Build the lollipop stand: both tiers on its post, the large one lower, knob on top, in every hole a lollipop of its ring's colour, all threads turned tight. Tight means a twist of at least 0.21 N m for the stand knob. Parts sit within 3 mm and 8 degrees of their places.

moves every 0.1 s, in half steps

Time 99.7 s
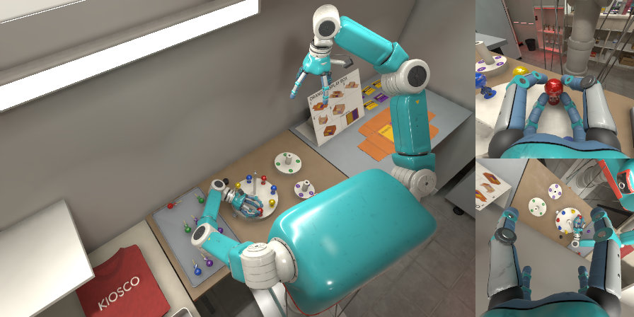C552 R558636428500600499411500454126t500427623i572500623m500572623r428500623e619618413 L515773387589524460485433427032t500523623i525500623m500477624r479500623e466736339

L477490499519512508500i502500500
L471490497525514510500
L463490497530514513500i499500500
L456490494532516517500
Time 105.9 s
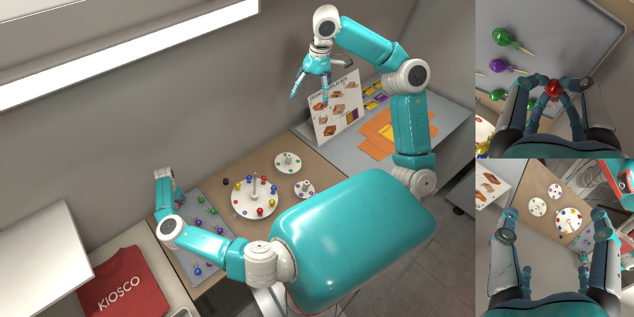C552 R558636428500600499411500454126t500427623i572500623m500572623r428500623e619618413 L423773396509599491407505464024t500518623i520500623m500481624r483500623e443706334

L566472482481446475500
L571476485481448475500i484500493m501518492r514500493
L573478489480448472500m501518492
L573480492479448471500m501518492
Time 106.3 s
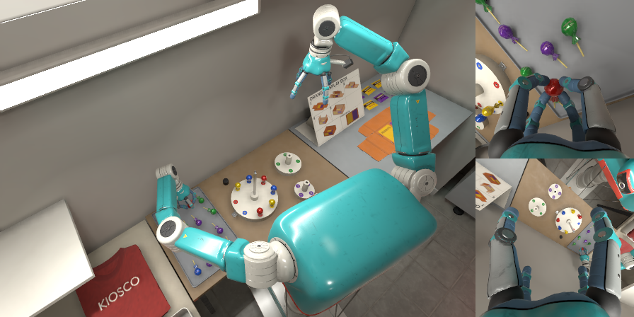C552 R558636428500600499411500454126t500427623i572500623m500572623r428500623e619618413 L439768393533593485431513429024t500518623i520500623m500481624r483500623e443708333

L575484493477450470500m501518492e502512497
L575486495476452467500
L575486500476452467500m501518491
L573488503475454466500t500487494i483500492m501519490r515500492
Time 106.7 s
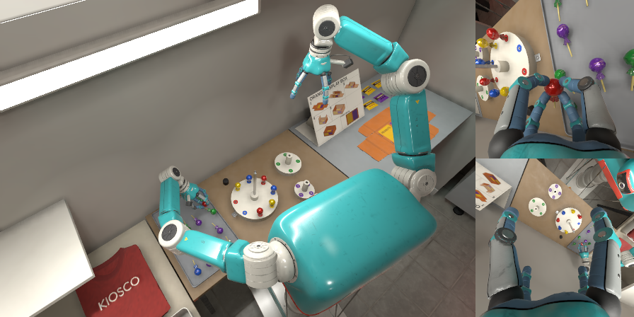C552 R558636428500600499411500454126t500427623i572500623m500572623r428500623e619618413 L456765393559579486464511407024t500518623i520500623m500481624r483500623e444712332

L570490507472456467500
L567492509472456467500m501519490
L565494510470456465500m501519490
L561496513467458466500m501519491r515500493
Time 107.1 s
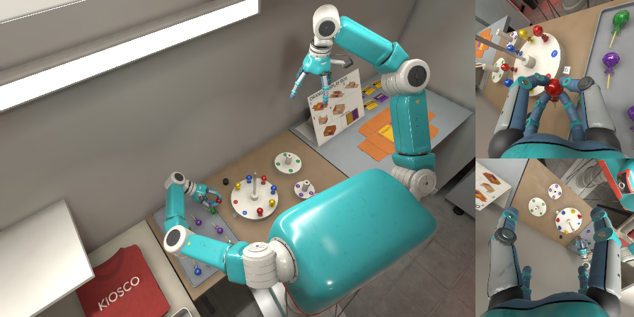C552 R558636428500600499411500454126t500427623i572500623m500572623r428500623e619618413 L471764396581558494497494400023t500518623i520500623m500481624r483500623e447719330

L556498514466460468500m501519491
L550498515466460468500m501519491
L547498512467462470500m502519490e511530481
L538500511467464473500m502519490e507526478
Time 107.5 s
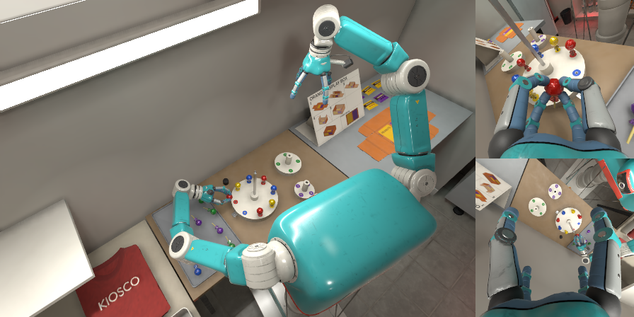C552 R558636428500600499411500454126t500427623i572500623m500572623r428500623e619618413 L482763399592538507521467408023t500518623i520500623m500481624r483500623e450726328

L532502510469466474500m502519490e508526477
L526502508472466477500m502519490
L520502506473468479500m502519490
L514504505475470480500m502519490
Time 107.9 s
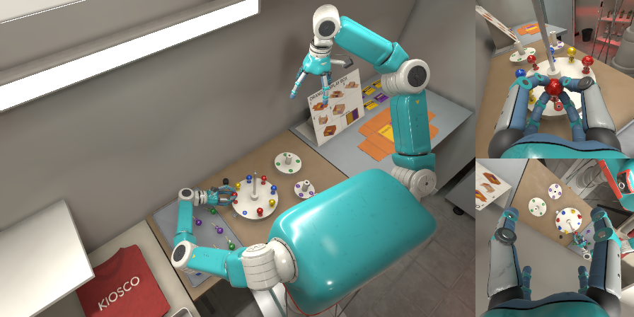C552 R558636428500600499411500454126t500427623i572500623m500572623r428500623e619618413 L487764402594525523534443425023t500518623i520500623m500481624r483500623e451732322

L511504502480472484500m502519490
L507504500483476489500m502519490
L503502499488484492500m502519490
L501500498494490494500m502519490
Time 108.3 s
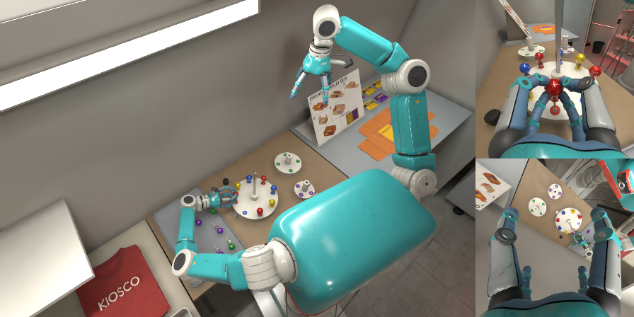C552 R558636428500600499411500454126t500427623i572500623m500572623r428500623e619618413 L488765403591521535539432438023t500518623i520500623m500481624r483500623e452735316

L501498498497494498500m502519490
L501498498498496499500m502519490
Lm502519490
L501498498500500500500m502519490
Lm502519490
Lm502519490
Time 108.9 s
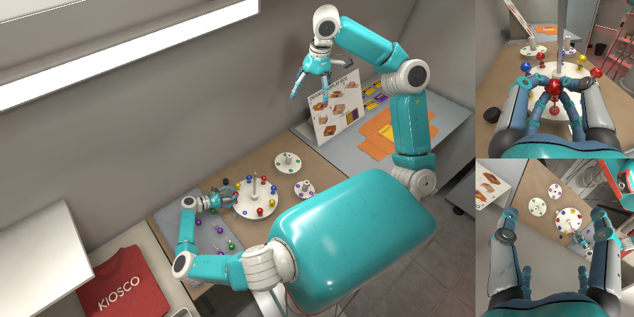C552 R558636428500600499411500454126t500427623i572500623m500572623r428500623e619618413 L488765403591520537540431440023t500518623i520500623m500481624r483500623e452735314

Lm502519490
Lm502519490
L499502497502502504500m503519490
L499508497m503519490
L498510499502500501500m503519490
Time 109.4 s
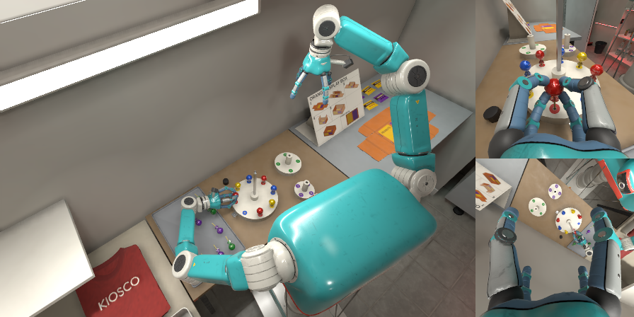C552 R558636428500600499411500454126t500427623i572500623m500572623r428500623e619618413 L488767402591522537541432439023t500518623i520500623m500481624r483500623e452735314

L501508498m503519490
L501508498m503519490
L501508498m503519490
L501508498m503519490
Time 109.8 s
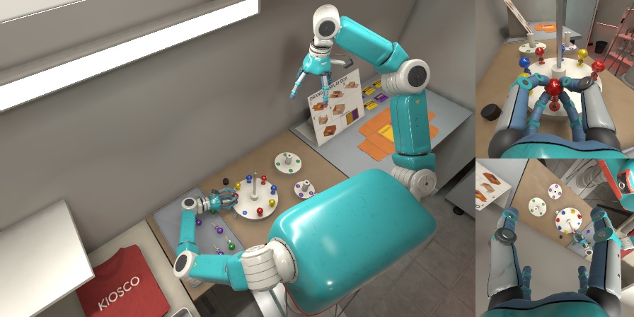C552 R558636428500600499411500454126t500427623i572500623m500572623r428500623e619618413 L488769402590521537541432439023t500518623i520500623m500481624r483500623e453736315

L501508498m503519490
L501508498m503519490
L501508498m503519490
L500510500m503519490
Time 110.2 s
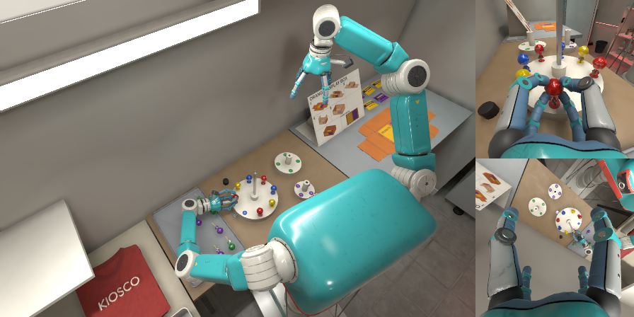C552 R558636428500600499411500454126t500427623i572500623m500572623r428500623e619618413 L488772402590521537541432439023t500518623i520500623m500481624r483500623e454737315

L501508498m503519490r514500493
L503502499m503519490
Lm503519490
Lm503519490
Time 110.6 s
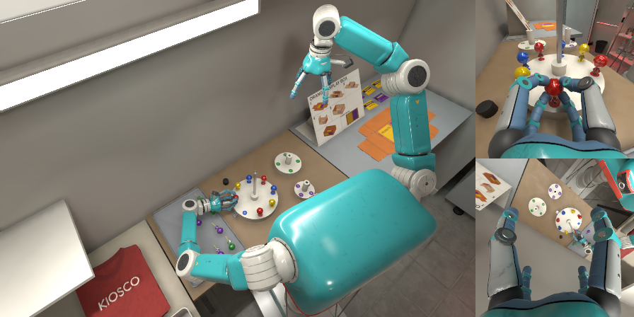C552 R558636428500600499411500454126t500427623i572500623m500572623r428500623e619618413 L488773402590521537541432439023t500518623i520500623m500481624r483500623e455738316

Li482500492m503519490
Lm503519490
Lm503519490
R502504497t500508500i492500500m500492500r508500500 Lt500493498i491500497m502510496r507500497
R502518497t500512500i488500500m500488500r512500500 L499498497t500501500i500500499m500501500r501500500
R503540495501500503500t500511500i489500500m500489500r511500500 L497496498501500503500t500501500i501500500m500499500r499500500
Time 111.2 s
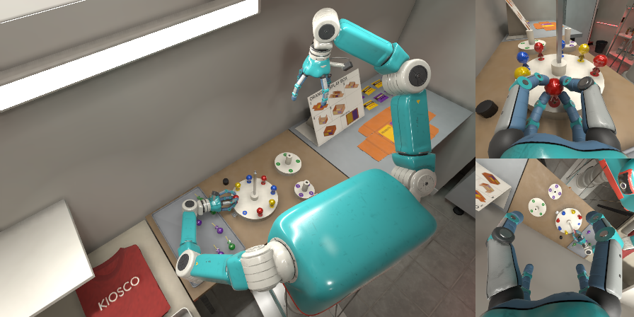C552 R558639428500600499411499454114t500436624i563500624m500563624r437500624e620619414 L488773402590521537541433439026t500520624i521500624m500480624r482500623e455738316

R502562494t500509499i490500499m500490499r510500499 L495494497501502503500t500503500i503500500m500497500r497500500
R502580494503500507500t500506500i490500500m500490500r510500500e544518527 L492492494501506506500t500503499i503500499m500496499r496500499
R502596497505500511500t500505500i489500500m500489500r511500500e553522529 L482488490503508509500t500506499i506500499m500493499r494500499
R503606502505502513500t500505500i488500500m500488500r512500500e552528533 L473484482506512516500i503500499m500495499r495500500
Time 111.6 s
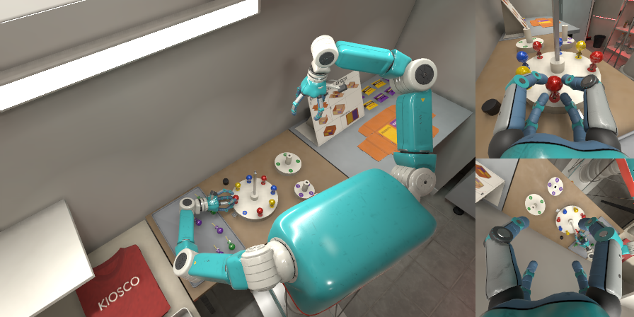C552 R558659427494600502411496455095t500444623i552500623m500552623r448500623e630623420 L485771401591526533542436436035t500524623i525500623m500476623r478500622e453736316

R503610507504502515500t500506500i489500500m500489500r511500500e545534533 L469482472508518520500t500503500m500497500
R500610510504500512500t500508500i489500500m500489500r511500500e535536531 L459478453513526528500i500500501r498500501
R498608513502500508500t500508500i488500500m500488500r512500500e519538530 L452476429516534537500
R496606517499500502500t500509500i488500500m500488500r512500500e501538530 L446476408517538543500
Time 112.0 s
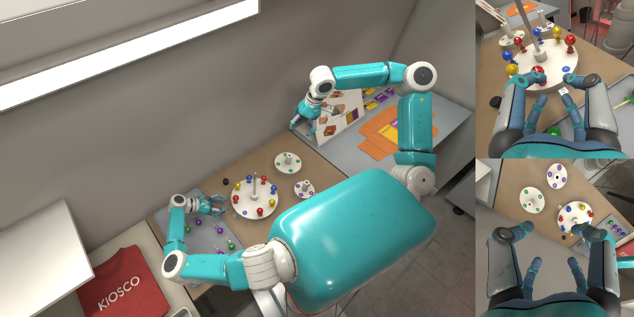C552 R558683431486599505411490455073t500453623i539500623m500539624r461500624e637630427 L475767388587545517540453421039t500526623i526500623m500474623r475500623e446727312

R497606519499500494500t500508500i488500500m500488500r512500500e484540530 L447482392517540546500
R497608519496498488500t500511500i494500500m500494500r506500500e471542529 L450486384517540546500
R498608518494498484500t500512500i495500500m500495500r505500500e460544526 L454490382517538546500
R498598518495498487500t500512500e462544525 L457494382517538546500
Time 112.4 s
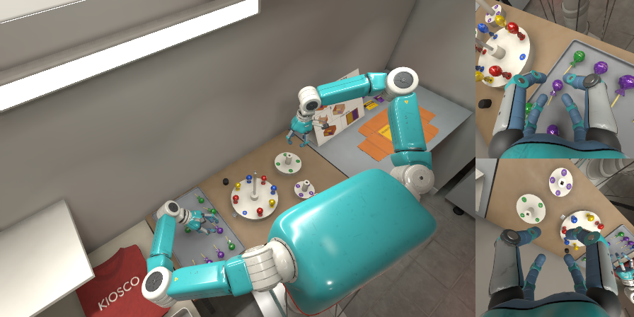C552 R557705435494600502411496455054t500464623i531500623m500531623r469500623e631640433 L465766366572569503529474408039t500526623i526500624m500474623r475500623e438713294

R498580513495498489500t500506498i488500496m500488496r512500496e468538519 L458496380515538546500
R499558509497500493500t500503500i499500500m500499500r501500500 L461500382514538548500
R499538504t500502500 L464502386515540549500
R501520503 L468506397515540549500
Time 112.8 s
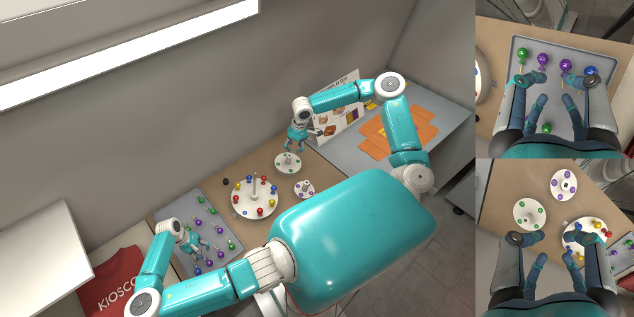C552 R556719437500600499411499454043t500470623i526500623m500526623r474500623e626646436 L455767340542591496506492400039t500526623i526500624m500474623r475500623e438693274

Rt500501500 L473508412512538549500
R501498498 L482508434511536544500
L489508459510530536500
L495508479508522527500
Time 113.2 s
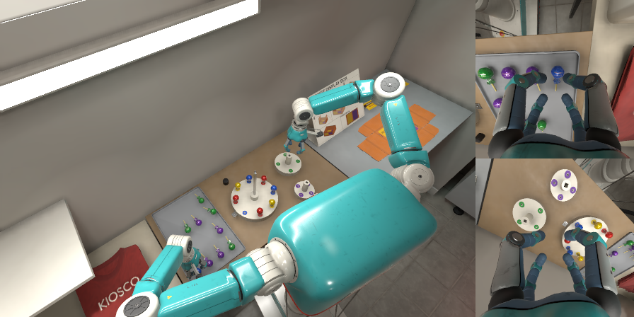C552 R557720437500600499411499454044t500471623i529500623m500529623r471500623e626647437 L450770325506600498479499402039t500526623i526500624m500474623r475500623e441674268

L498504492505514518500
L501502496503508509500
L501500498501504506500
hold
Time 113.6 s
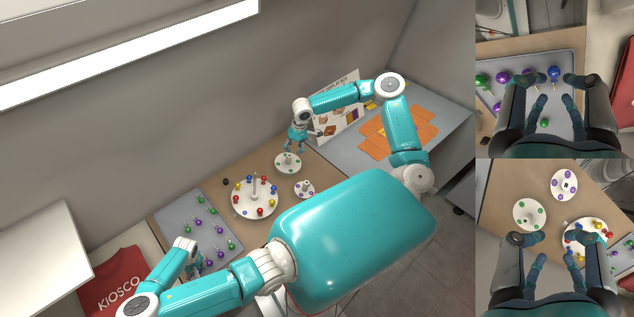C552 R556720437500600499411499454044t500471623i529500623m500529623r471500623e626647437 L450771324499600500473500404039t500526623i526500624m500474623r475500623e441673267

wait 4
R501496498
hold
hold
hold
R500496500
R498496503502498501500
